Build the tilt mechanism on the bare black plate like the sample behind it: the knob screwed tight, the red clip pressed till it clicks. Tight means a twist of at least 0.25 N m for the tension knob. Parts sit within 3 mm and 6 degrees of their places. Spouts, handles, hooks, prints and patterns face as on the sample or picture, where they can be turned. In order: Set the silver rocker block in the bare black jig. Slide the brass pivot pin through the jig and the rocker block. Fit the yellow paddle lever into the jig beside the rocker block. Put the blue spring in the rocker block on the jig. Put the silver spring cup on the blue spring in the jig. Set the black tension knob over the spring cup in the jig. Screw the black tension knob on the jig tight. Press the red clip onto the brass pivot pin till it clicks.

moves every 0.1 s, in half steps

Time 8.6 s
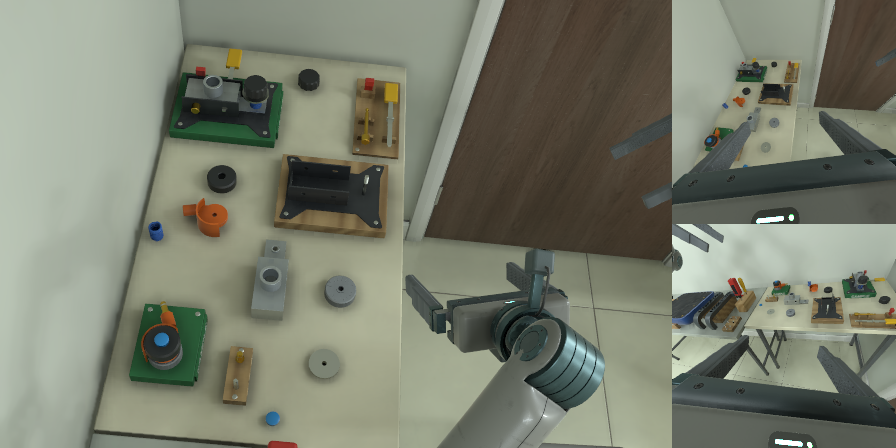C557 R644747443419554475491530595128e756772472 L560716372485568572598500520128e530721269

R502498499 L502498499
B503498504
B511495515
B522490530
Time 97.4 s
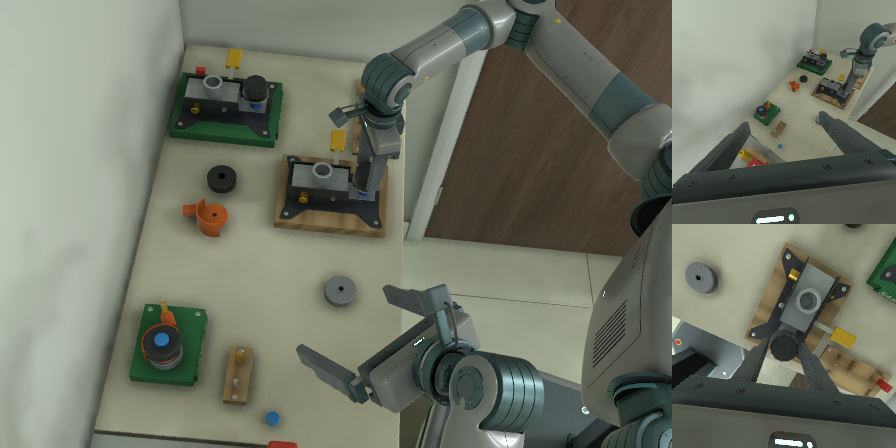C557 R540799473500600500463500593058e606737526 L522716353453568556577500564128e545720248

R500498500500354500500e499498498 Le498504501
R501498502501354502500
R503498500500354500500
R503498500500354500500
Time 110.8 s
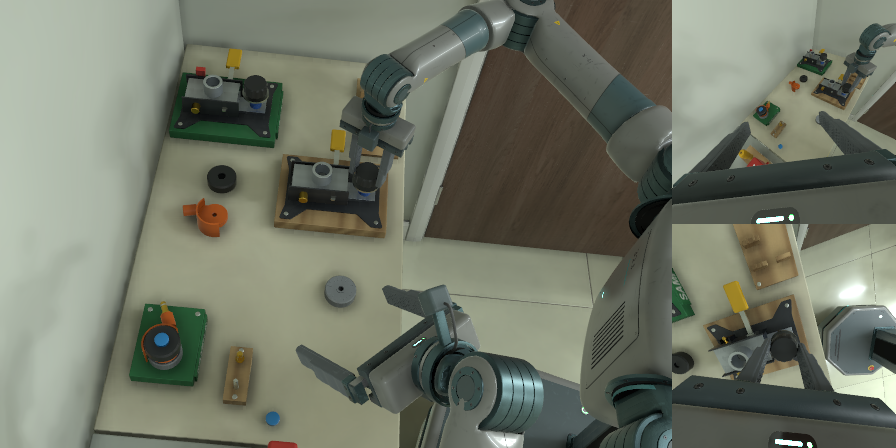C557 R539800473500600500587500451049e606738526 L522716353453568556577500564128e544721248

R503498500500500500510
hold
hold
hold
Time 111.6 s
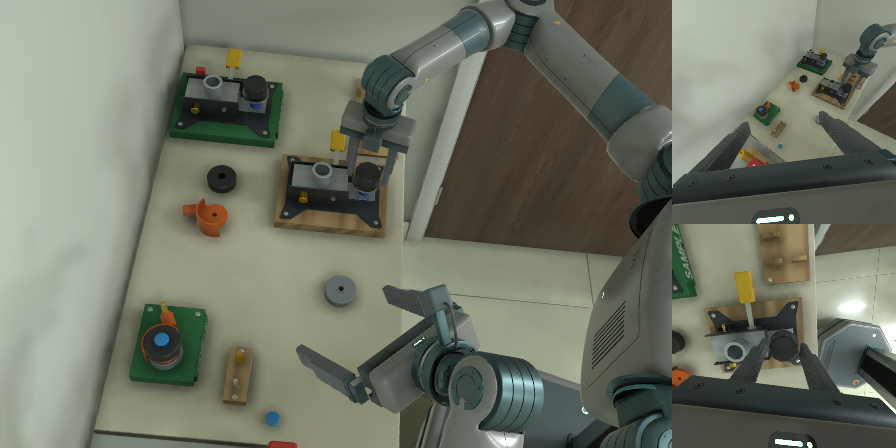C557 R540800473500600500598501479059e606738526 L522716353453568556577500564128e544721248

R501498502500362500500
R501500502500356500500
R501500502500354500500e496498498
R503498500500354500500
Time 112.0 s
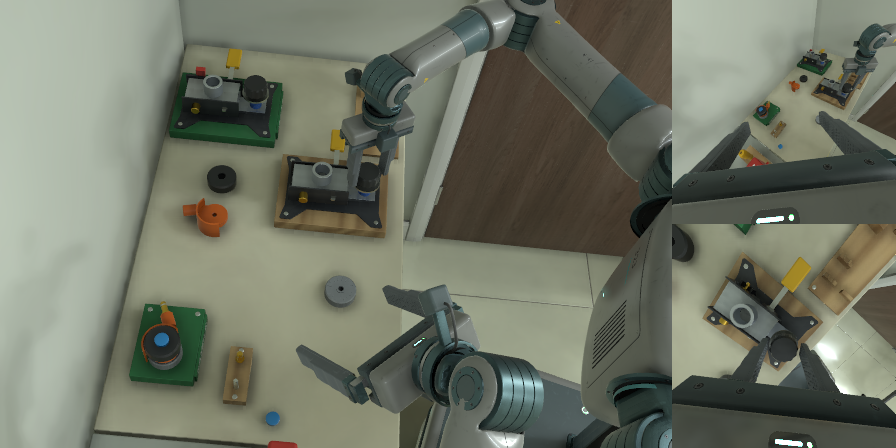C557 R539800473500600500583500555059e606738526 L522716353453568556577500564128e545720248

R502498499501354502500
R502496499501354502500
R503498500500354500500e500496500
R503498500502354499500
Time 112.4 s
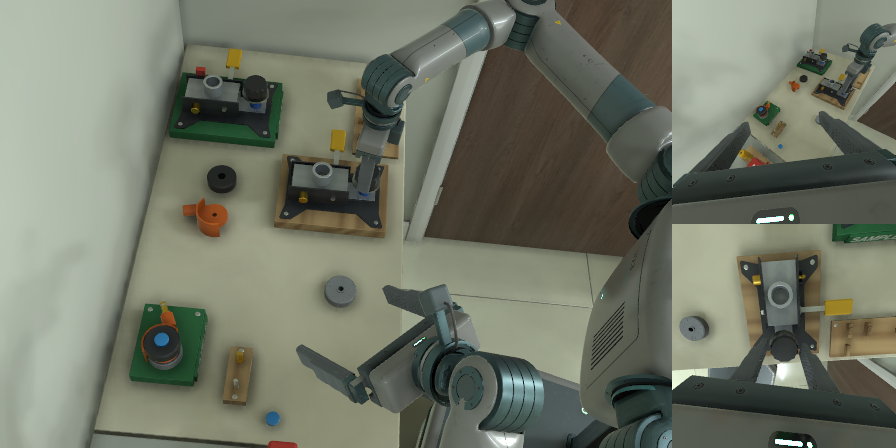C557 R539800473500600500516500599059e606738526 L522716353453568556577500564128e544721249

R503500500502354499500
R502500499500354500500
R502500499500354500500
R501498502500354500500
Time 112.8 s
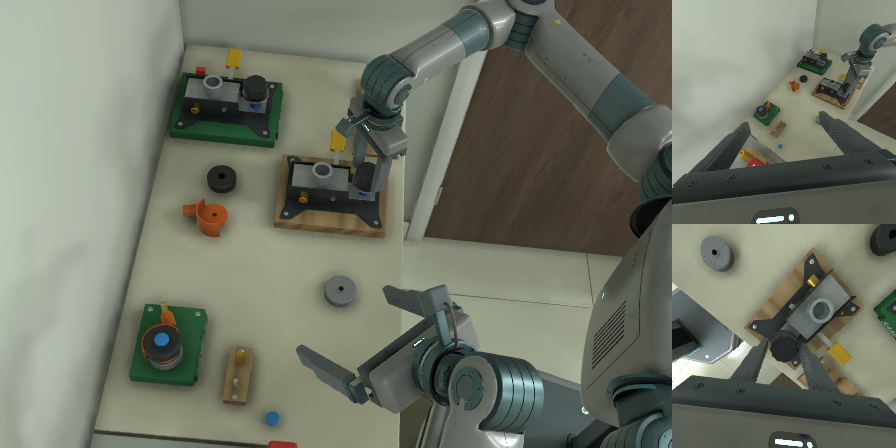C557 R539800473500600500439500579059e606737526 L522716353453568556577500564128e545720248

R503498500500354500500e500500500
R503498500500354500500
R502498499501354502500
R503498500501354502500
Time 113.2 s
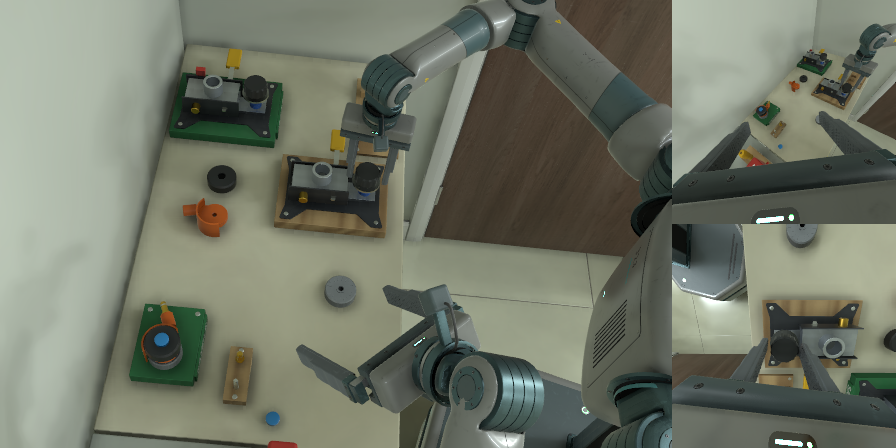C557 R540800473499600500400499509059e607737526 L522716353453568556577500564128e545720248

R501498502501354502500
R501498502502354499500e496496498
R500498500502354499500
R502498499502354499500
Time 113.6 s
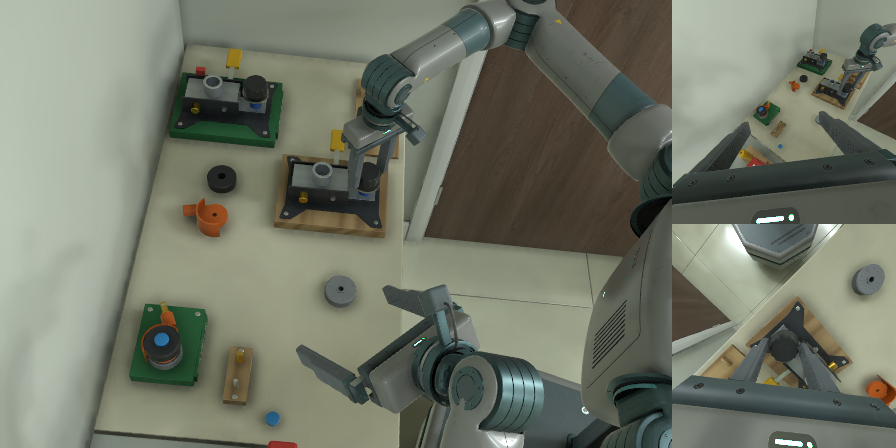C557 R539800473499600500426500433059e607737526 L522716353453568556577500564128e545720248

R502498499502354499500
R503498500500354500500
R503498500500354500500e500500500
R503498500500354500500
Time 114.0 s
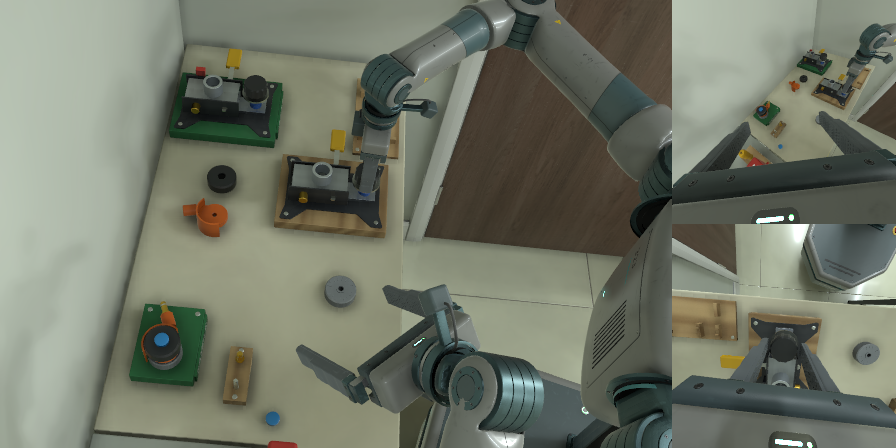C557 R539800473500600500499500400059e606737526 L522716353453568556577500564128e545720248

R503498500501362502500
R502500499501400502500
R500498500501444502500
hold
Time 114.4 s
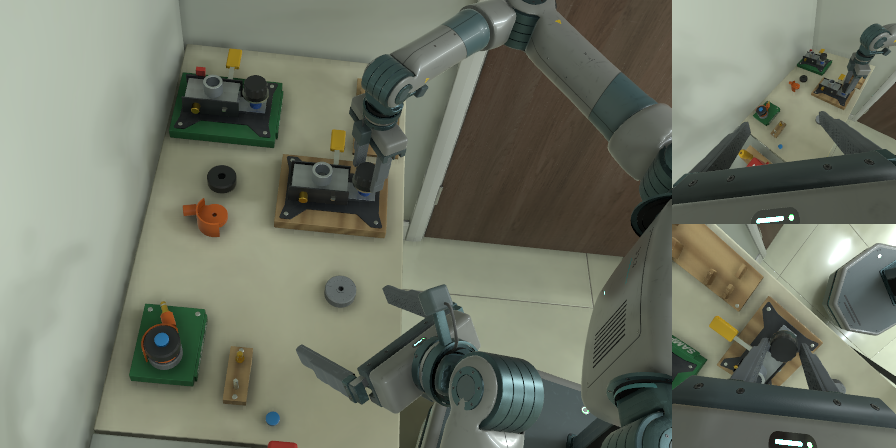C557 R539800473499600500549500413059e607737526 L522716353453568556577500564128e545720248

R503498500
R503498500
R503498500500500500460
R503498500500500500460
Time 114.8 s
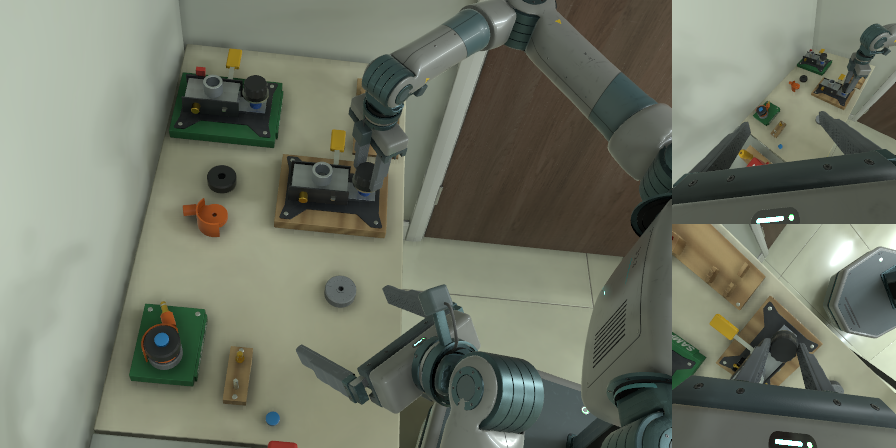C557 R539800473499600500551501414046e607737526 L522716353453568556577500564128e545720248

R503498500500500500460
R502498499500500500490
R502498499500508500490
R502498499499546498490
R502498499499590498500e496498498
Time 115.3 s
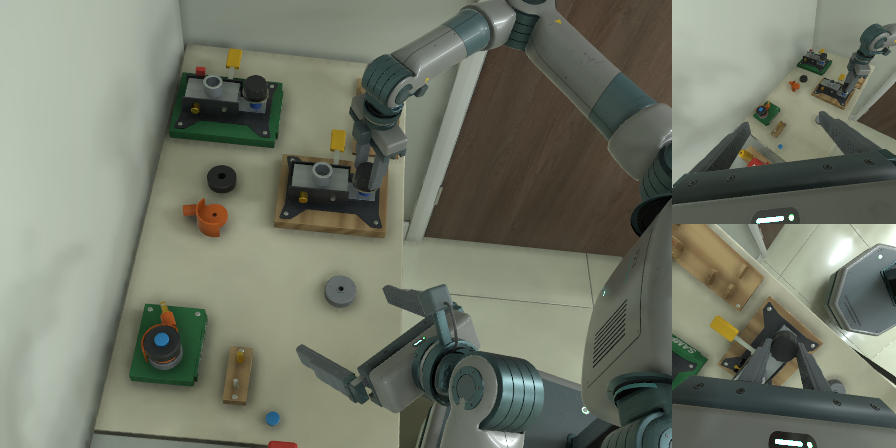C557 R539800473499600500545501411046e607737526 L522716353453568556577500564128e545720248

R502498499499624498500
R502498499497640500500
R502498499497646500500
R502498499498648501500e496498498
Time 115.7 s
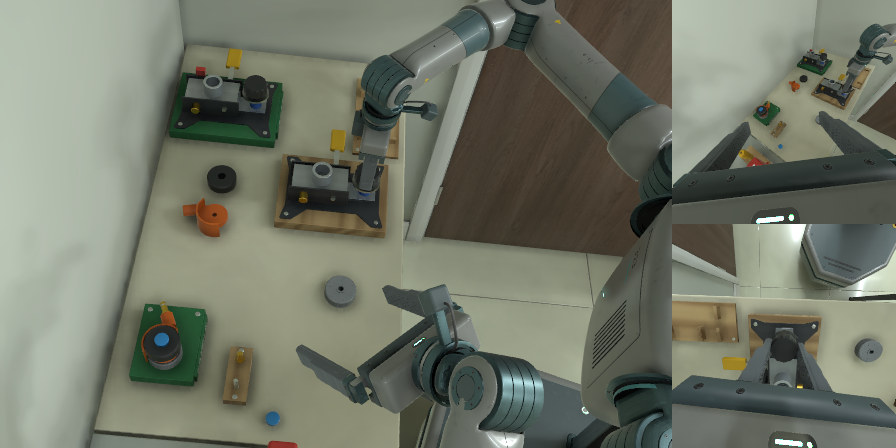C557 R539800473500600501474501403046e606737526 L522716353453568556577500564128e545720248

R502498499498648501500
R502498499498648501500
R503498500497648503500
R503498500497648503500
